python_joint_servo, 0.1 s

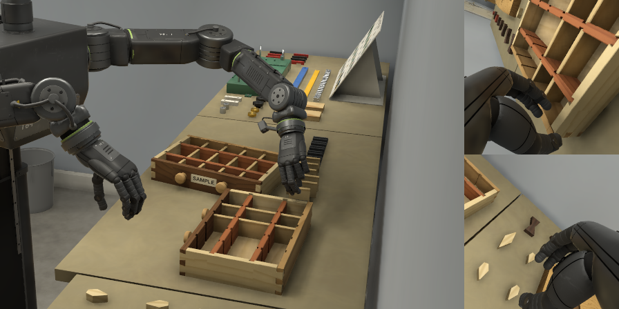R joints 104 68 -94 114 79 -64 34, 522 -254 217, 0 1 -100, 96 27 0, 39, tips 13 14 104, 18 65 106, 3 65 105, -10 65 103, -23 67 91. L joints 91 52 -105 80 117 -40 -72, 624 249 90, 37 9 -92, -20 98 2, 28, tips 13 -19 105, 20 -59 105, 5 -59 105, -9 -34 55, -18 -33 50. Torso joints 728. Base. Camera 1162 -1037 720, -45 81 -38, 87 50 4
right.servo_j([1.816, 1.184, -1.644, 1.991, 1.372, -1.117, 0.599])
right.gripper.move(0.039)
right.move_thumb(0.013, 0.014, 0.104)
right.move_index(0.018, 0.065, 0.106)
right.move_middle(0.003, 0.065, 0.105)
right.move_ring(-0.010, 0.065, 0.103)
right.move_little(-0.023, 0.067, 0.091)
left.servo_j([1.596, 0.906, -1.829, 1.395, 2.046, -0.695, -1.257])
left.gripper.move(0.028)
left.move_thumb(0.013, -0.019, 0.105)
left.move_index(0.020, -0.059, 0.105)
left.move_middle(0.005, -0.059, 0.105)
left.move_ring(-0.009, -0.034, 0.055)
left.move_little(-0.018, -0.033, 0.050)
torso.move(0.728)
base.move(0.000, 0.000, 0.000)

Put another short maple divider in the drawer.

right.servo_j([1.818, 1.183, -1.643, 1.989, 1.373, -1.119, 0.599])
right.move_thumb(0.012, 0.014, 0.104)
right.move_middle(0.003, 0.064, 0.105)
right.move_ring(-0.010, 0.066, 0.103)
left.servo_j([1.547, 1.026, -1.781, 1.361, 2.127, -0.766, -1.380])
left.gripper.move(0.027)
left.move_thumb(0.013, -0.018, 0.105)
left.move_ring(-0.009, -0.034, 0.054)
left.move_little(-0.017, -0.033, 0.050)
